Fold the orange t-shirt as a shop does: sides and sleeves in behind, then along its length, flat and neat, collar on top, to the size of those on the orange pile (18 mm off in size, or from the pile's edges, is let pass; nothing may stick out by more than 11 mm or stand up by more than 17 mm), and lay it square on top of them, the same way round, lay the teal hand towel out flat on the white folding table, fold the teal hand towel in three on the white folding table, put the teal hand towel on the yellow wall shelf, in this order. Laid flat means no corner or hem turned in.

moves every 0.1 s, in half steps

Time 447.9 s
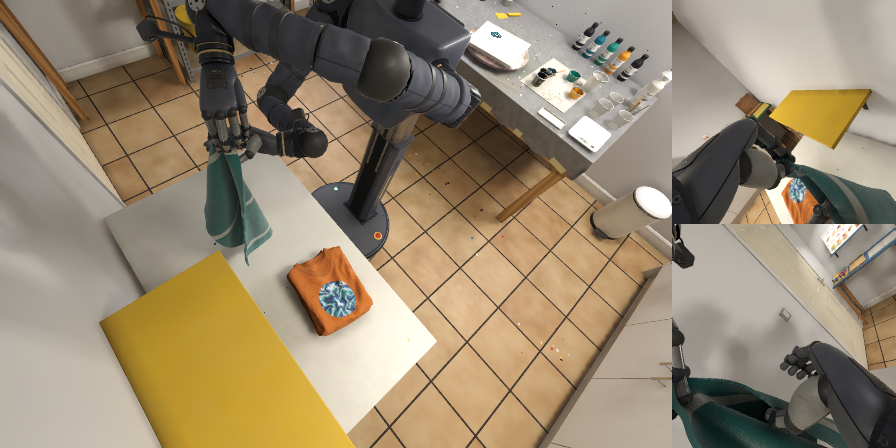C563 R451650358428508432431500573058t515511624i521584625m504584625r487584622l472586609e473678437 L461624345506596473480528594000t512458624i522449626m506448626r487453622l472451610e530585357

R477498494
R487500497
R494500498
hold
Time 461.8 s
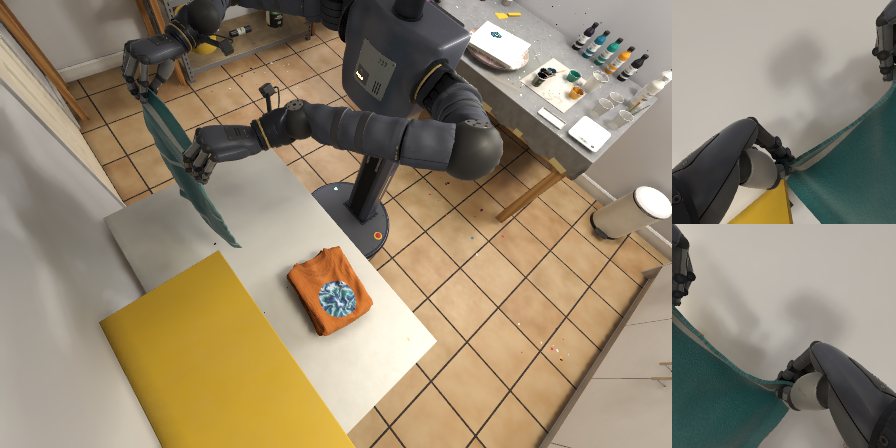C563 R413633380462576448455436438000t513542625i521552626m502552626r487546622l472549609e438634499 L449633336441577474570564531000t511458624i522450626m506446626r487453622l472451610e566592325

hold
hold
hold
hold
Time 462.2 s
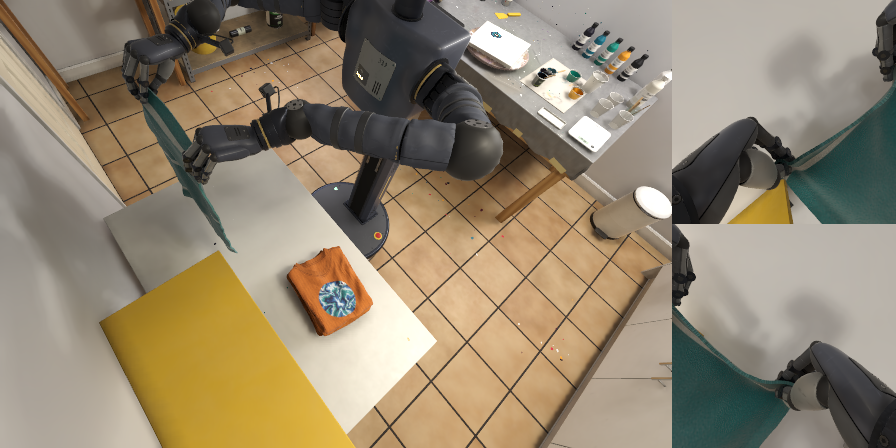C563 R413633380462576448455436438000t513542625i521552626m502552626r487546622l472549609e438634499 L449633337441577474570564531000t511458624i522450626m506446626r487453622l472451610e566592325

hold
hold
hold
hold
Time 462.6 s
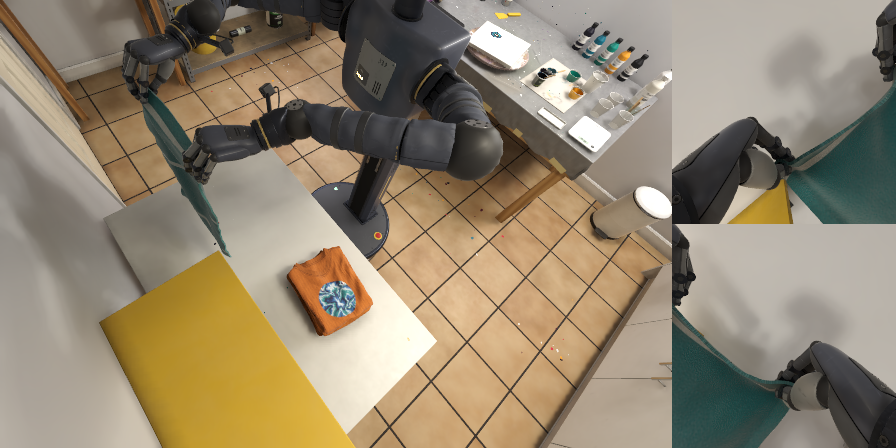C563 R413633380462576448455436438000t513542625i521552626m502552626r487546622l472549609e438634499 L449633336441577474570564531000t511458624i522450626m506446626r487453622l472451610e566592325

hold
hold
hold
hold
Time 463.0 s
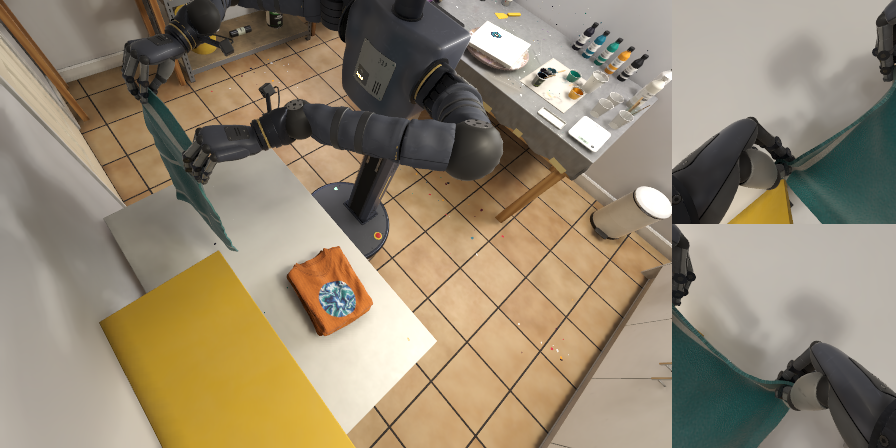C563 R413633380462576448455436438000t513542625i521552626m502552626r487546622l472549609e438634499 L449633337441577474570564531000t511458624i522450626m506446626r487453622l472451610e566592325

hold
hold
hold
hold
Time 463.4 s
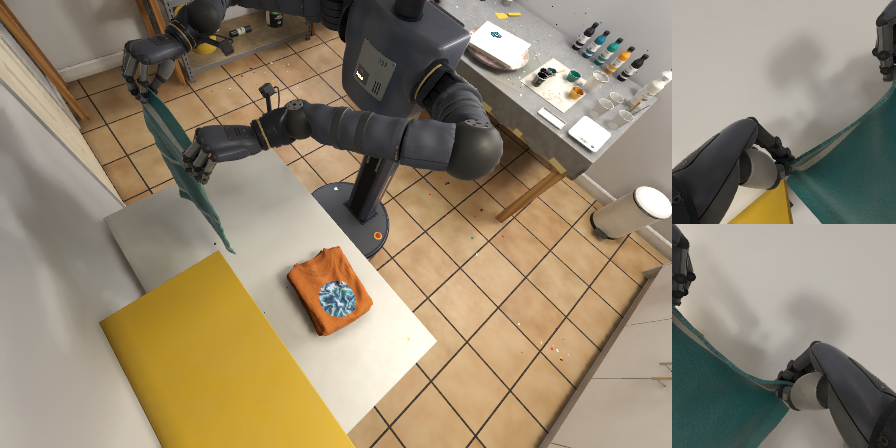C563 R413633380462576448455436438000t513542625i521552626m502552626r487546622l472549609e438634499 L449633337441577474570564531000t511458624i522450626m506446626r487453622l472451610e566592325

hold
hold
hold
hold
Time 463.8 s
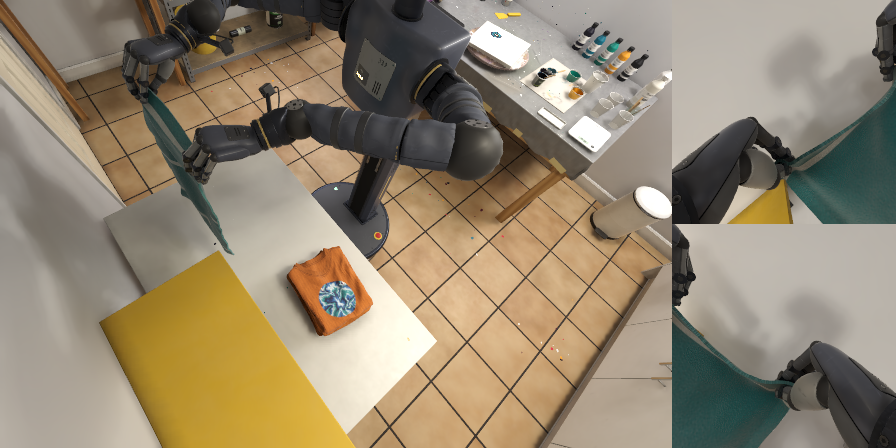C563 R413633380462576448455436438000t513542625i521552626m502552626r487546622l472549609e438634499 L449633336441577474570564531000t511458624i522450626m506446626r487453622l472451610e566592325

hold
hold
hold
hold
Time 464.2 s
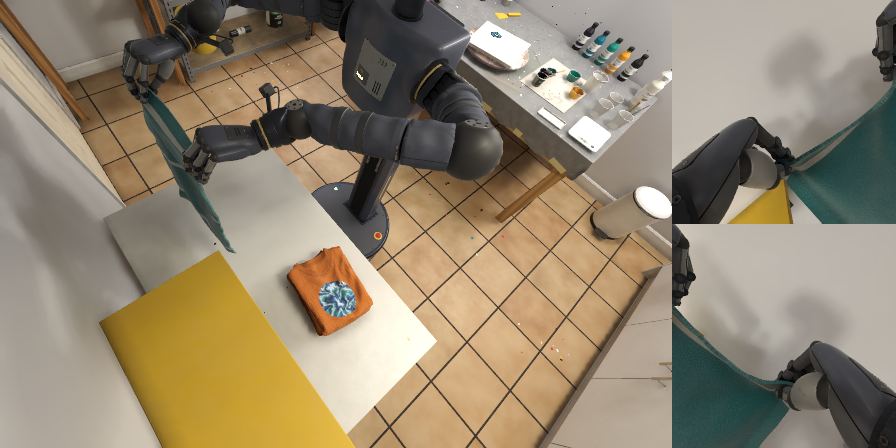C563 R413633380462576448455436438000t513542625i521552626m502552626r487546622l472549609e438634499 L449633336441577474570564531000t511458624i522450626m506446626r487453622l472451610e566592325

hold
hold
hold
hold
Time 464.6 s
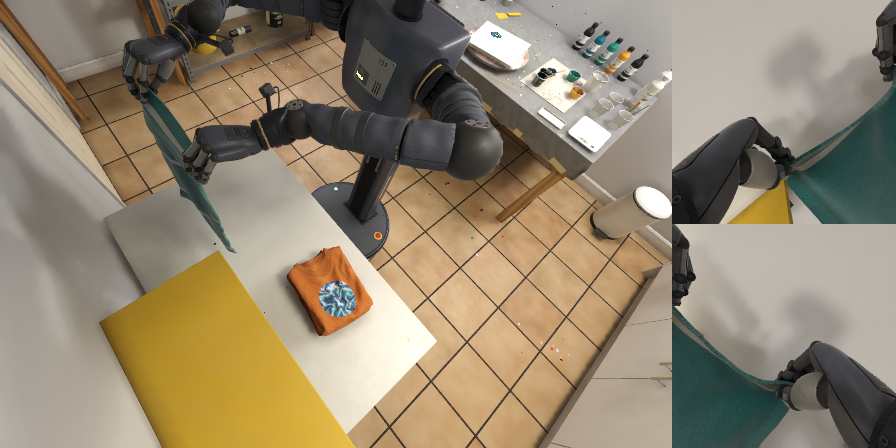C563 R413633380462576448455436438000t513542625i521552626m502552626r487546622l472549609e438634499 L449633336441577474570564531000t511458624i522450626m506446626r487453622l472451610e566592325

hold
hold
hold
hold
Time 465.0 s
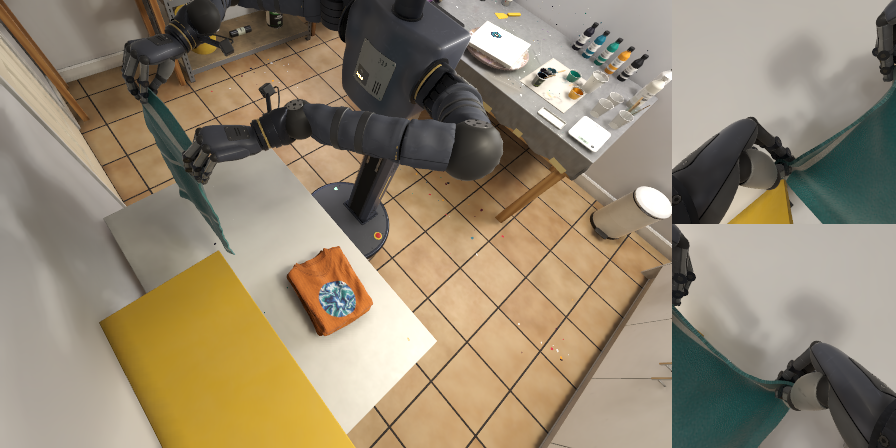C563 R413633380462576448455436438000t513542625i521552626m502552626r487546622l472549609e438634499 L449633336441577474570564531000t511458624i522450626m506446626r487453622l472451610e566592325

L500500500
R496500499 L495500496499500502500
R489500494499500502500 L488500493
R479500485497500503500 L479500485499500504500
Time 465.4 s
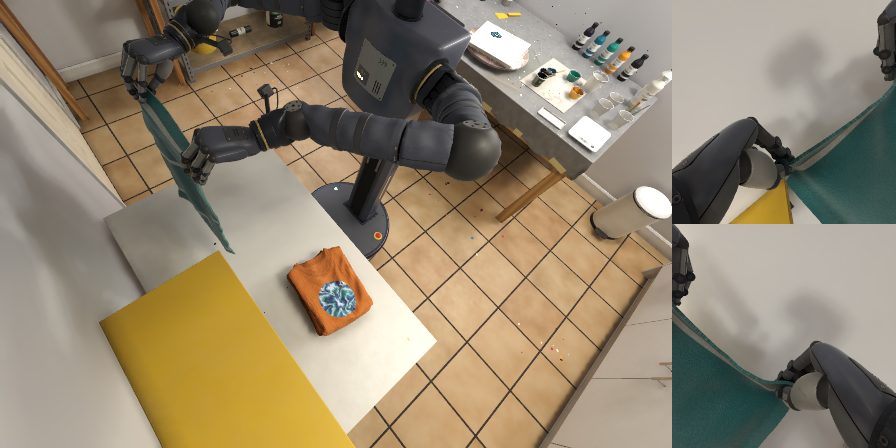C563 R412633380462576448455435439000t513542625i521552626m502552626r487546622l472549609e438634498 L448633336441576474570565531000t511458624i522450626m506446626r487453622l472451610e565592325

R467502478496500505500 L469502477498500506500
R458502473493500505500 L460502470496500507500e473516501
R453502469493500505500 L454502468496500507500e469518503
R453502469493500505500 L454502468495500509500e469522503
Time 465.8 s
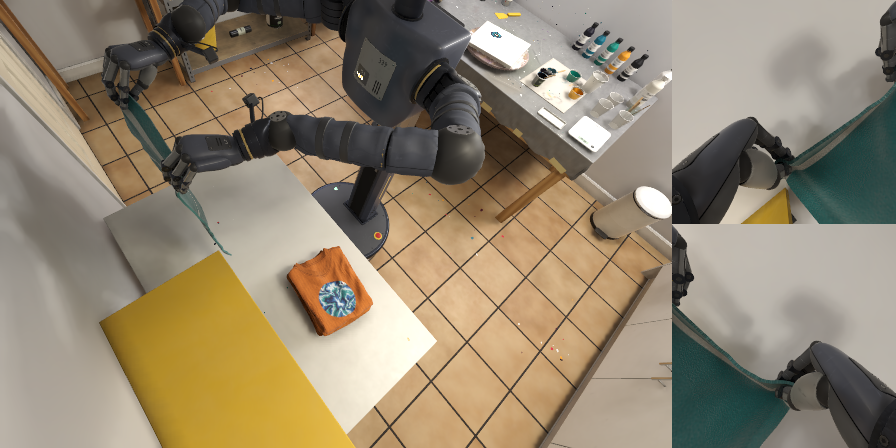C563 R403633374459573445457431441000t513542625i521552626m502552626r487546622l472549609e437636493 L439633330437573473567568529000t511458624i522450626m506446626r487453622l472451610e560596325

R454504470492500506500 L455504466495500509500
R456504469492500506500 L455504466495500509500
R455504466493500505500e499506466 L457504465497500510500
R455506466493500505500e499502463 L458506466498500509500
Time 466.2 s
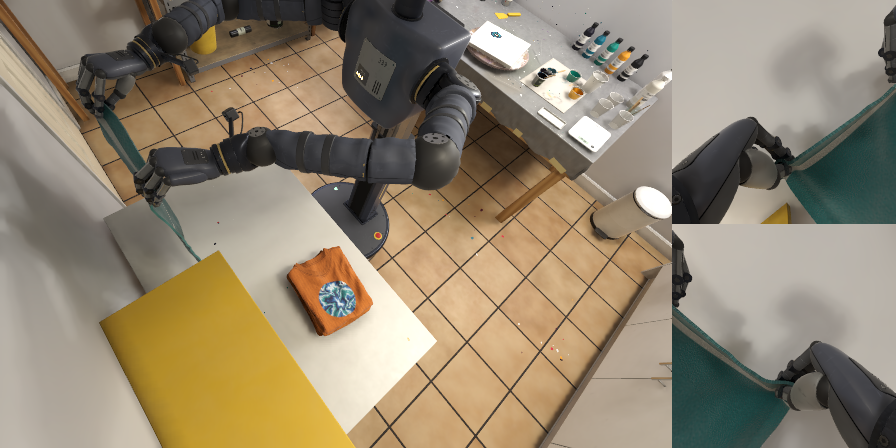C563 R393634367457568441460427445000t513542625i521552626m502552626r487546622l472549609e437638486 L429634322433568470562573527000t511458624i522450626m506446626r487453622l472451610e553603326

R457506465491500505500 L458506466496498507500
R457508465491500505500 L457508465495500509500
R457510467492500506500 L457510465495500509500e466538511
R457512467493500505500i498477488 L457514465496500507500e462536515
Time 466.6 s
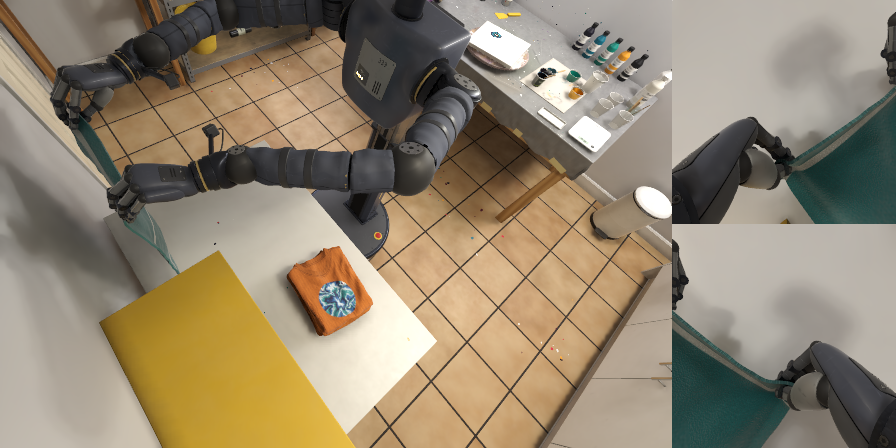C563 R383636359454563437463422449000t513542625i521552626m502552626r487546622l472549609e437640477 L419636314429563468558578525000t511458624i522450626m506446626r487453622l472451610e546610328

R458514466493500505500 L458512466496500507500e463540516
R461512468493500505500 L464512468498500509500e467546515
R469512472493500505500i497477489 L470512473496500507500e472540516
R480508481 L480508481498500506500
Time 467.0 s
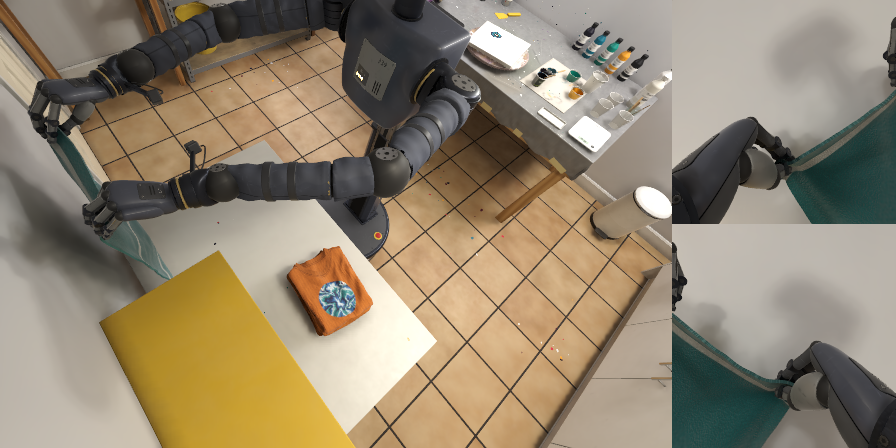C563 R375638353453559434465419452000t513542624i522552626m502552626r487546622l472549609e439642467 L411638308426559468554581524000t511458624i522450626m506446626r487453622l472451610e538619331

R488506490 L488504490
R495500496499502502500 L495500496
L500498500499500502500
L502498501
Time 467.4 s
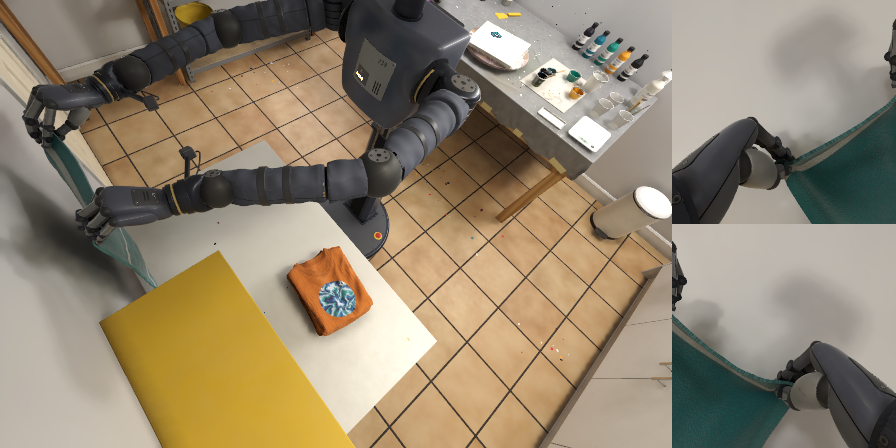C563 R372640350452557434466418454000t514542625i522552626m502552626r487546622l472549609e440643464 L408639306425558467553582523000t511458624i522450626m506446626r487453622l472451610e537622333

hold
hold
hold
R503504505 L505504504
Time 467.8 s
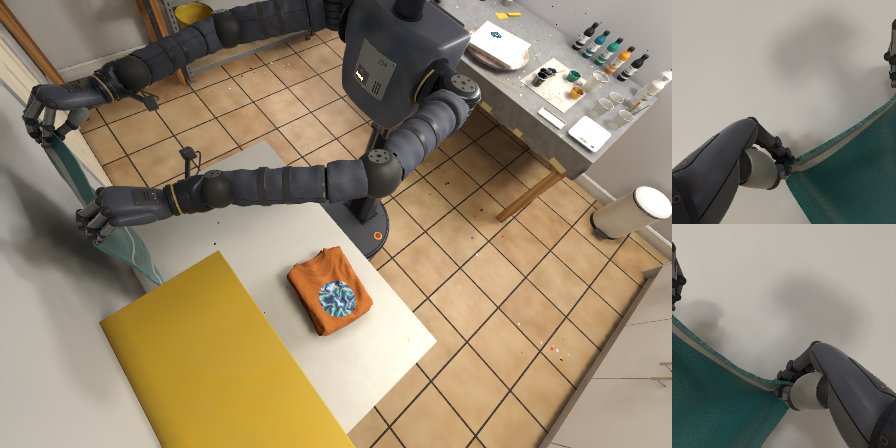C563 R372640350452557434466418454000t514542625i522552626m502552626r487546622l472549609e440643464 L408640306425557467552582523000t511458624i522450626m506446626r487453622l472451610e537622333

R510510510 L511510509
R519522515 L519520515
R526530519 L526532522
R532540527 L532540527
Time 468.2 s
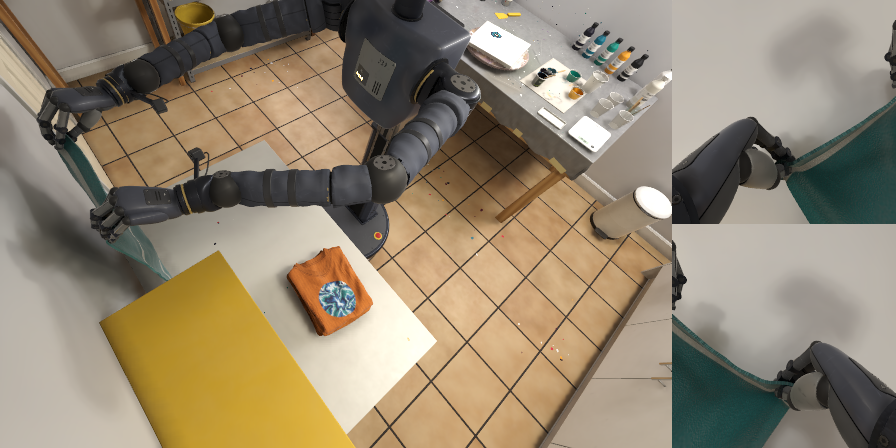C563 R375643353452558434466418454000t514542625i522552626m502552626r487546622l472549609e441650468 L411643308425557467552582523000t511458624i522450626m506446626r487453622l472451610e540624330

R537542530 L537544528e529510480
R539544532 L537544530501500498500e528510482
R537544530501498498500 L537546533e527514483
R537544530 L539546532500500497500
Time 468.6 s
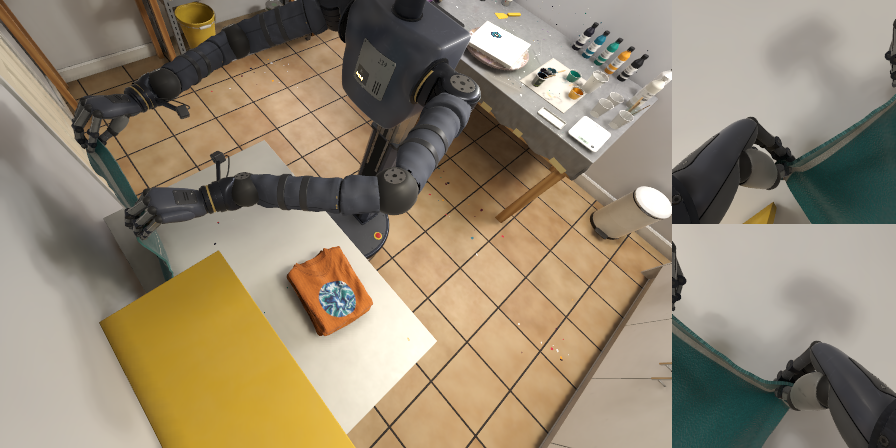C563 R384654360452558434466418453000t514542625i522552626m502552626r487546622l472549609e443661477 L420654315425558467553582524000t511458624i522450626m506446626r487453622l472451610e546627325

R539546532501500498500 L539546532500500497500
R539546532504500498500 L539544532501500498500
R539546532 L539546532501500498500
R539544532501500498500 L539544532503500497500e520514491
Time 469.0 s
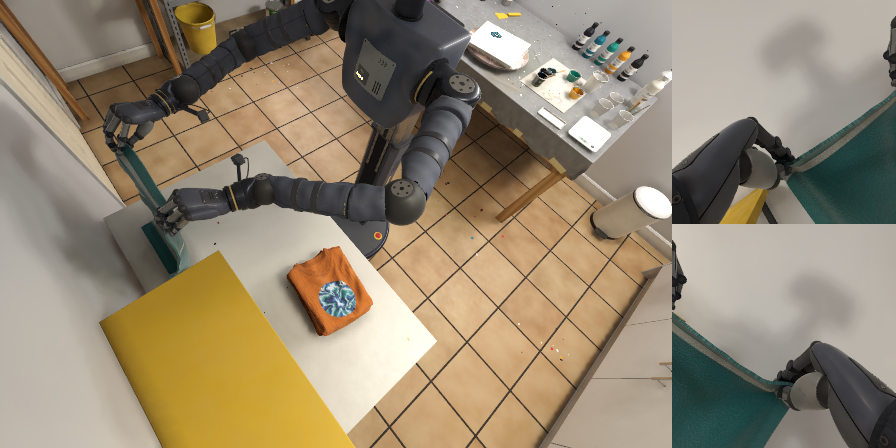C563 R392664367453560435465420452000t514542625i522552626m502552626r487546622l472549609e448669485 L429664322426559467554581524000t511458624i522450626m506446626r487453622l472451610e551632323

R540546530501500498500 L539544532e516510493
R539544532501500498500 L539544532500500497500
R539546532503500497500e522524539 L539546532
R539544532 L537546530501500498500
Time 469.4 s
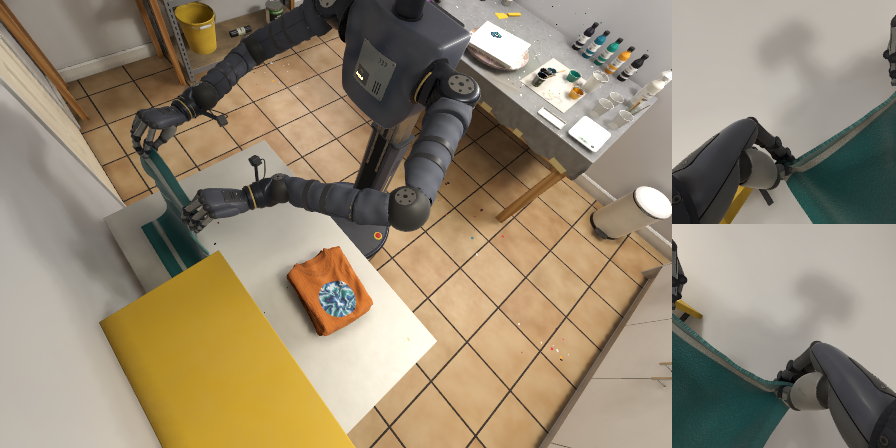C563 R401674374454561436464421451000t514542625i522552626m502552626r487546622l472549609e453677493 L437674329428561467555579525000t511458624i522450626m506446626r487453622l472451610e555635321

R539546532503500500500 L537546530503500497500
R537548530504500498500 L539546532501500496500
R537546530 L539546532e513518497
R537546530503500500500 L537546530503500497500
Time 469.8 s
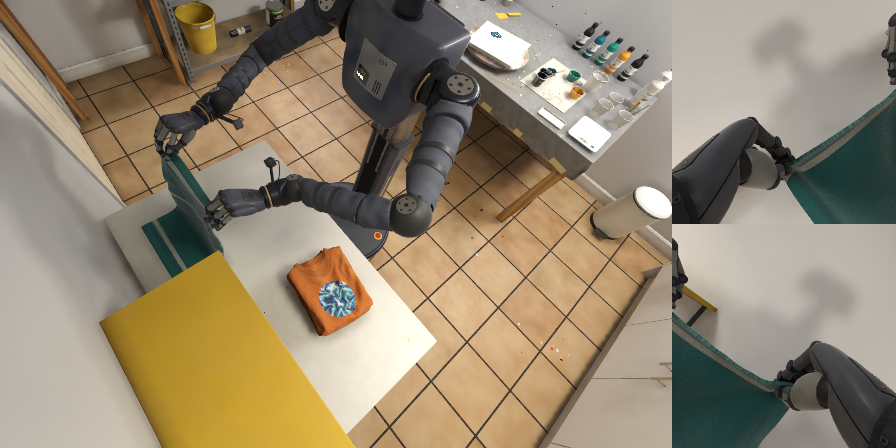C563 R410684381454563437463422449000t514542625i522552626m502552626r487546622l472549609e460683501 L446684336429563468557578526000t511458624i522450626m506446626r487453622l472451610e558640321

R537546530504500498500 L537546530503500497500
R538546529 L537546530
R538546529503500497500 L537546530500502497500
R540546530 L537546530501500496500e507524504
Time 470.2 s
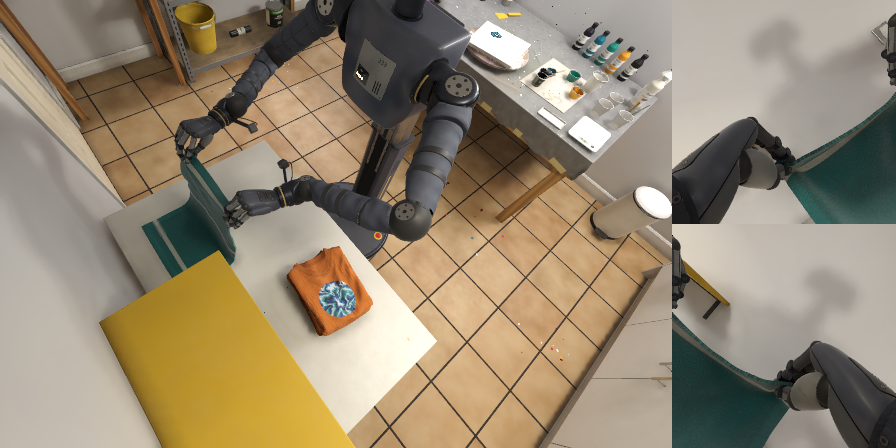C563 R418694387455565439462424448000t514542625i522552626m502552626r487546622l472549609e469688507 L454694343430564469559577526000t511458624i522450626m506446626r487453622l472451610e561647321

R537544530501500498500 L537546530501500496500e505520504
R531542528504500498500 L533540529503500497500
R527536524 L528536526
R520526516 L520524516501500498500
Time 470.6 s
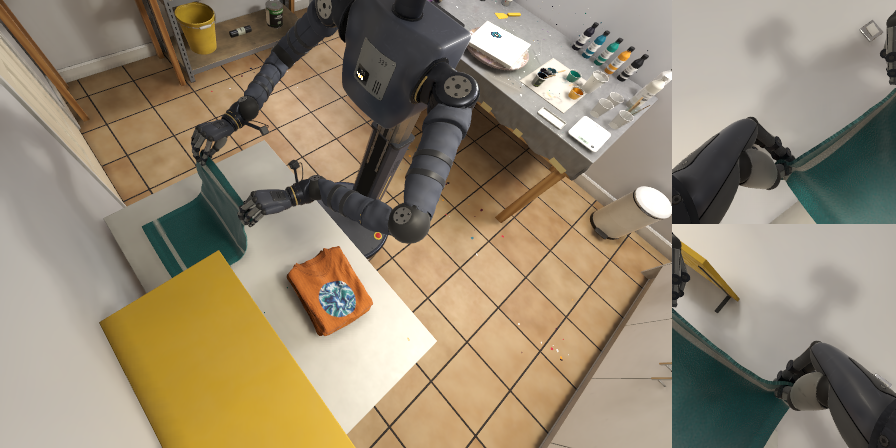C563 R425703393456566440461425446000t514542625i522552626m502552626r487546622l472549609e478692513 L461703349432566470561575527000t511458624i522450626m506446626r487453622l472451610e562652322

R514516509 L512516510
R506506502
R502502501
R499500502501500498500
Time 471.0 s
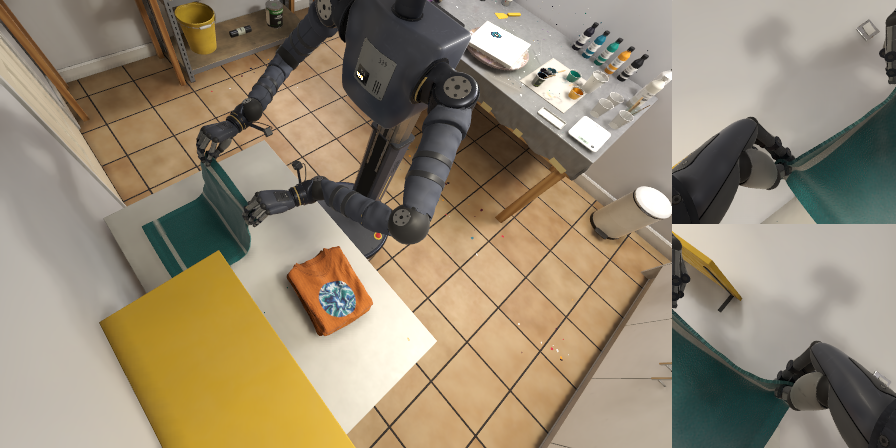C563 R427705394456566440461425446000t514542625i522552626m502552626r487546622l472549609e481694514 L463706350432567470561574528000t511458624i522450626m506446626r487453622l472451610e562654322

hold
R500500500
hold
hold
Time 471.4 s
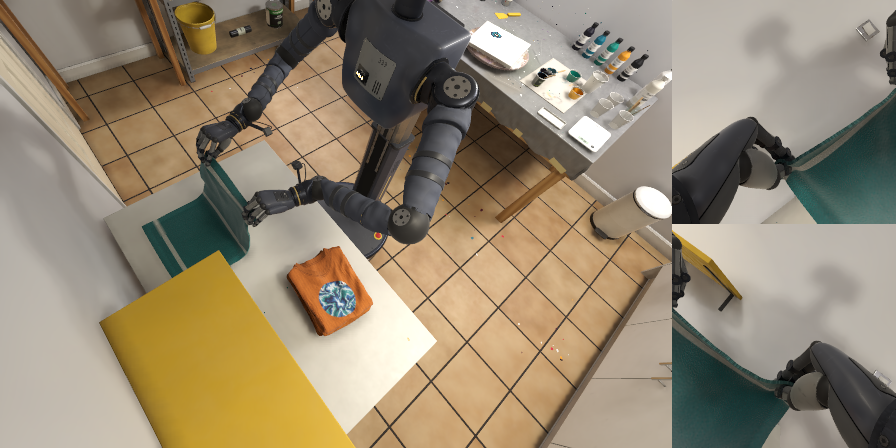C563 R427706394456567440460426446000t514542625i522552626m502552626r487546622l472549609e480693514 L463706350432567470561574527000t511458624i522450626m506446626r487453622l472451610e562653322

hold
hold
hold
hold
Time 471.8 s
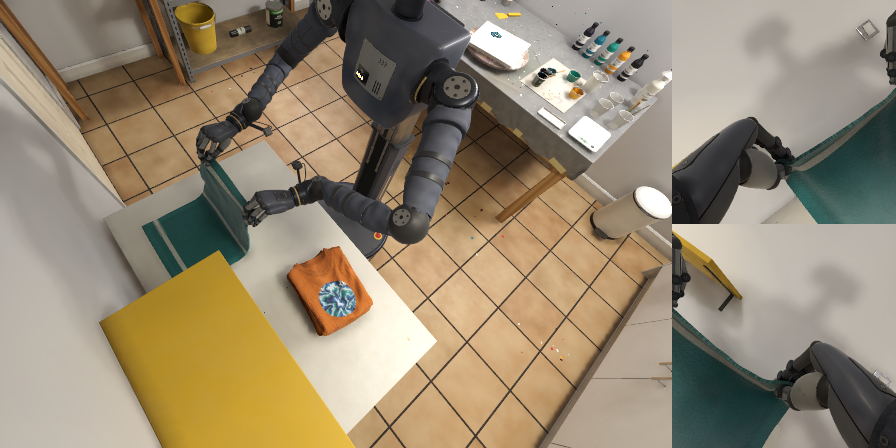C563 R427706394456567440460426446000t514542625i522552626m502552626r487546622l472549609e480693514 L463706350432567470561574527000t511458624i522450626m506446626r487453622l472451610e562653322

hold
hold
hold
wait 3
R505504504 L505504504
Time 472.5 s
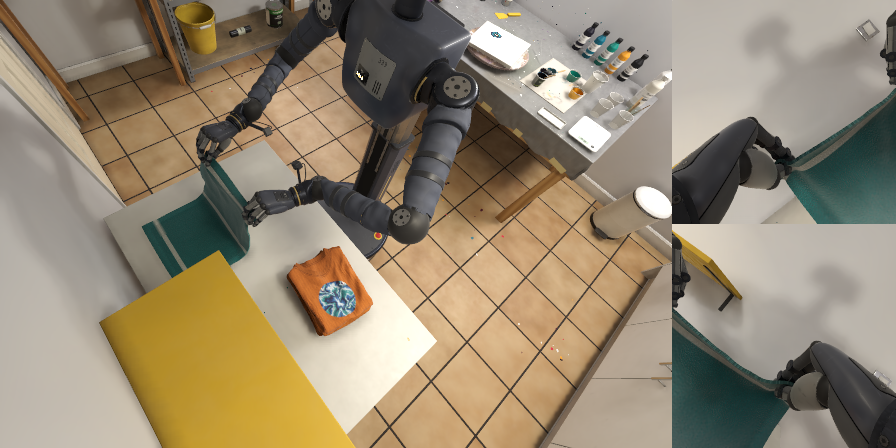C563 R427706395456567440460426446000t514542625i522552626m502552626r487546622l472549609e480693514 L463706350432567470561574527000t511458624i522450626m506446626r487453622l472451610e562653322

R509510508e506500508 L509512508
R518522512501500498500e515502513 L517522514500500497500
R525530520504500498500e529508516 L525530520501500496500
R531538525504500498500e540512520 L532540527e502520507
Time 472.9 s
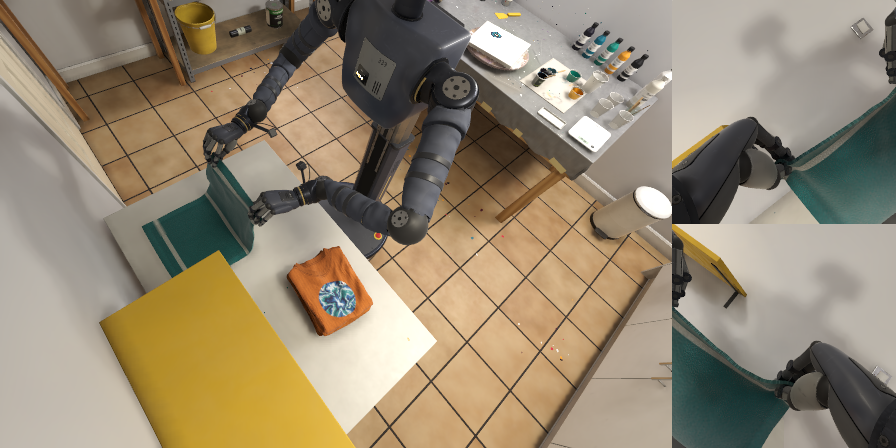C563 R431711398457569441460427445000t514542625i522552626m502552626r487546622l472549609e484694516 L467711353433568470562573528000t511458624i522450626m506446626r487453622l472451610e563656323

R536544529504500498500 L536544529503500497500
R537546530503500497500 L537544530502500494500
R538546529503500497500 L538546529502500494500
R537546530505500497500 L537546530501500496500e505528512
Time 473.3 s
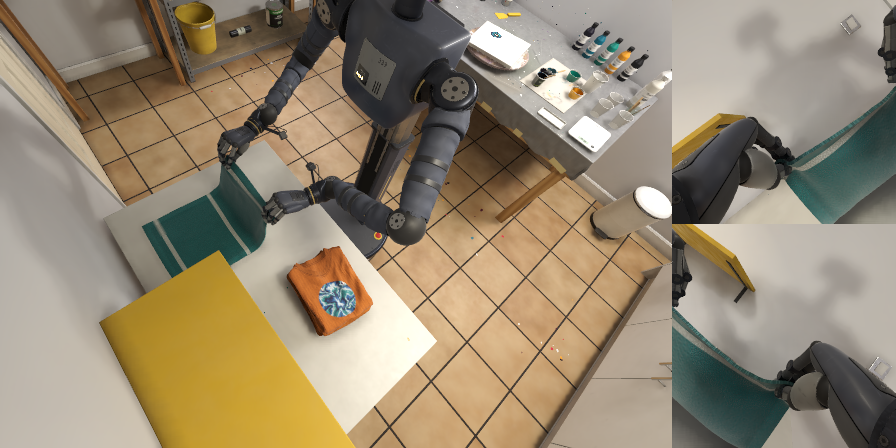C563 R438720404458570443458429443000t514542625i522552626m502552626r487546622l472549609e496697520 L474720359436571471565571529000t511458624i522450626m506446626r487453622l472451610e564662325

R537546530505500497500 L537546530501500496500e501526514
R537544530505500497500 L537544530502500494500e504528514
R537544530 L537544530502500494500e507530514
R537544530504500498500 L539544532502500494500e507530516
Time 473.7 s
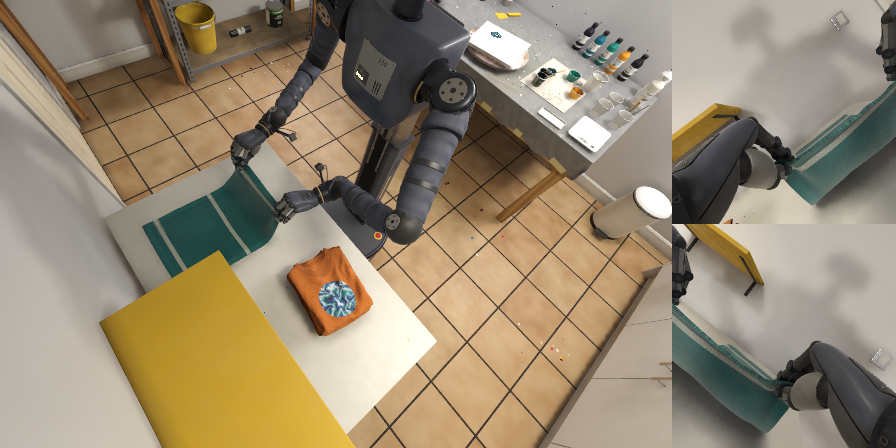C563 R448731411460574445457432441000t513542625i522552626m502552626r487546622l472549609e509699523 L484731367439574472568567530000t511458624i522450626m506446626r487453622l472451610e565669329

R539544532507500495500 L537544530504500495500e507528516
R537544530507500495500 L537544530505500494500e507528516
R537544530507500495500 L537544533504500493500e507528516
R539544532507500495500 L537542533502500491500e515532520
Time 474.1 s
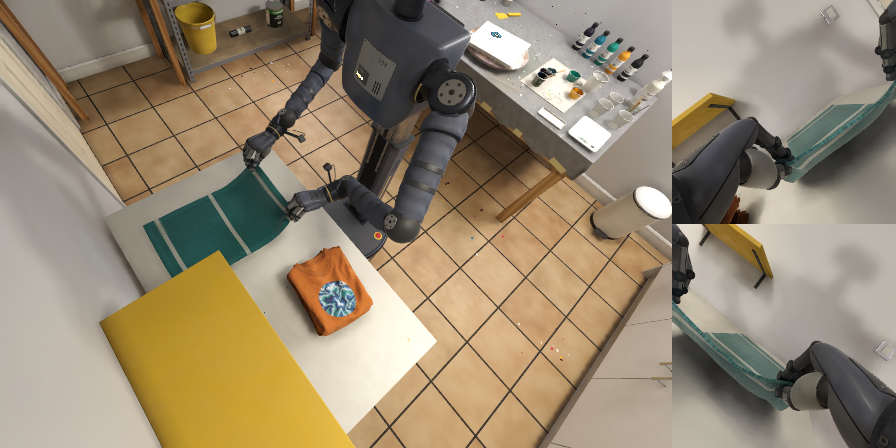C563 R456741418463578449454437437000t513542625i522552626m502552626r487546622l472549609e521699525 L492741374442578474571563532000t511458624i522450626m506446627r487453622l472451610e567675332

R539542532507500495500 L537542530502500491500e530536520
R539542532507500495500 L540542530504500493500
R540540530508500494500 L541542531505500491500
R540540533512500492500 L539538534506500489500
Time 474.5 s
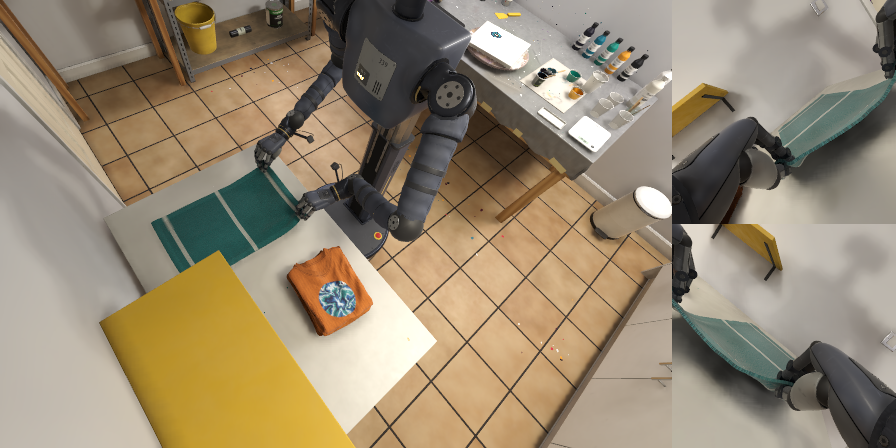C563 R465750425466582454452443434000t513542625i522552626m502552626r487546622l472549609e533697525 L501750381448582477575557534000t511458624i522450626m506446627r487453622l472451610e572682337

R539538535513500490500 L539538535507500485500
R534532528513500490500 L533532529507502482500
R524526517513500490500 L525524520508502484500e499504504
R515518510512500492500 L514516511506500487500
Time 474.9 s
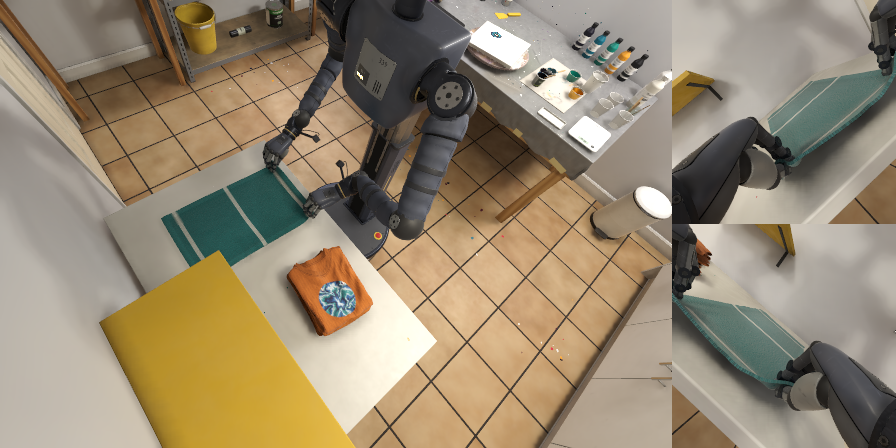C563 R472757431473588462448453429000t513542625i522552626m502552626r487546622l472549609e530694531 L508757386457589481581547536000t511458623i522450626m506446627r487453622l472451610e574685339

R506510505509500495500 L506510505505500491500
R502504504
hold
hold
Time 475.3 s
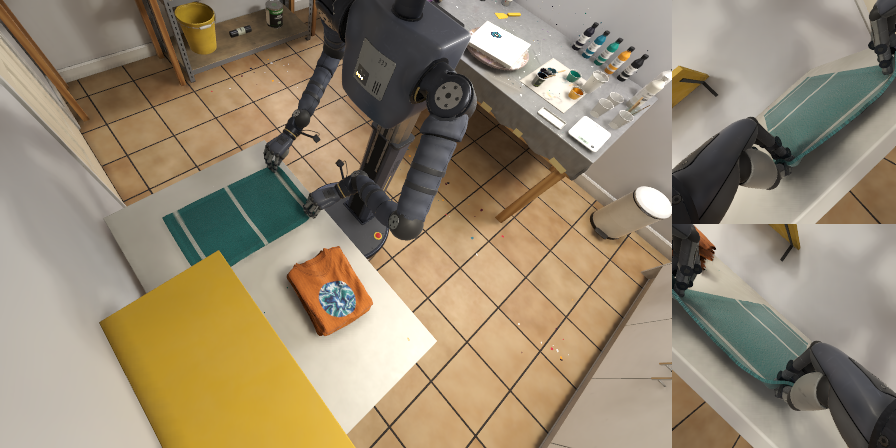C563 R472758431474590465447456427000t513542625i522552626m502552626r487546622l472549609e525692534 L508758387460590483582544537000t511458623i522450626m506446627r487453622l472451610e574685339

L500500500
hold
hold
R498498499501500498500t506535481i497481491m502491495r500503500l499502501 L500500500500500497500t508468483i497519491m499512494r500497500l499498500
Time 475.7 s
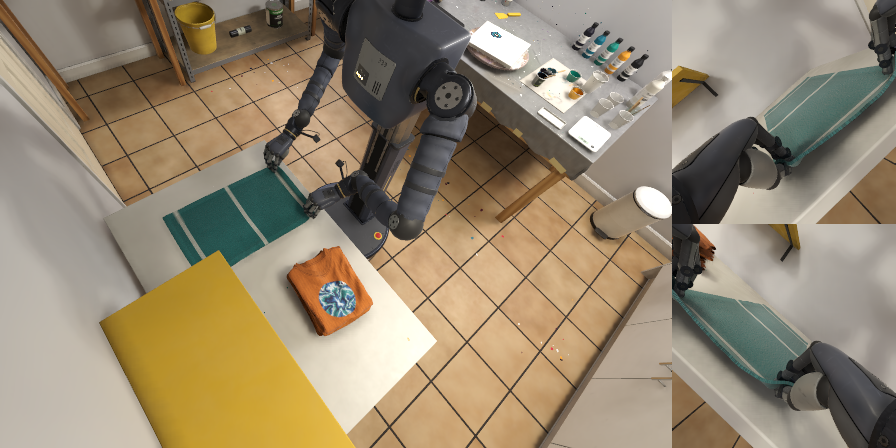C563 R472758431474590465447456427000t513542625i522552626m502552626r487547622l472549609e525692534 L508758387460590483582544537000t511458623i522450626m506446627r487453622l472451610e574685339

R500498497504500495500t503511494i499500498m501507499r499515502l498512503 L500498500501500496500t505491495i499499499m498495498r499489501l496487503
R501498498507500495500t502479501i500524501m501521501r498532502l497529502 L500498500502500494500t504523502i500475502m498476500r498471502l498471502
R500500500505500497500t502467501i499531500m501531500r500535500l500531500 L498498499504500493500t504537502i500468501m498471499r500464500l501468500
R500500500505500497500t502461500i498526499m501525499r501523498l501522498 L498498499504500493500t503538501i499473499m499478499r501475498l503478498
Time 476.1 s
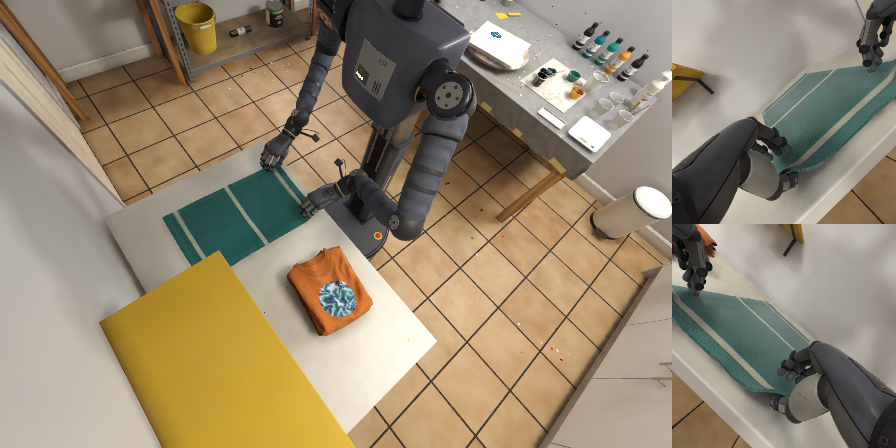C563 R472757431477592468446460426038t515524625i521578627m503578626r486581623l470580612e518691535 L508757387464592484584539537041t515478625i522423627m504420626r486420623l470419612e574684338

R500498500507500495500t500476499i499515498m501515499r502511498l501512498 L500500500502500494500t501523499i499484498m500488499r502488498l502489498
R502502501507500495500t500480498i500506499l502507498 L504504501502500494500t500518498r501496499l502494498
R502504501505500497500t500484499m500502500 L502504501504500493500t500516499i500497500m500498500
R502504501505500497500t499486499 L503506500504500493500t500515499
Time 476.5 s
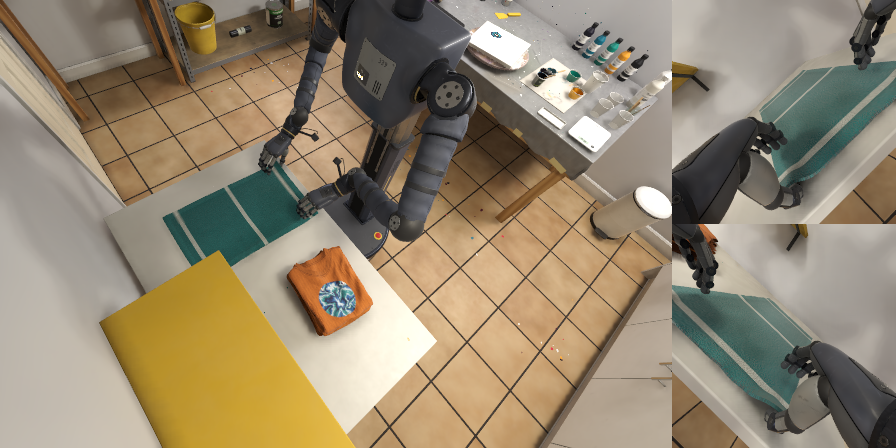C563 R472757431480594472445465424063t516509623i521587625m504587625r488587622l472589609e511690536 L508757387468594486586534538063t515491624i521413626m504413626r488413622l473413610e573683337

R502504501507500495500t499487500 L504506501502500494500t500513499l500497499
R502506501507500495500 L504504501502500494500
R500504503505500497500e474494500 L502504501502500494500
R502504504505500497500e477494499 L502504501502500494500t499508500
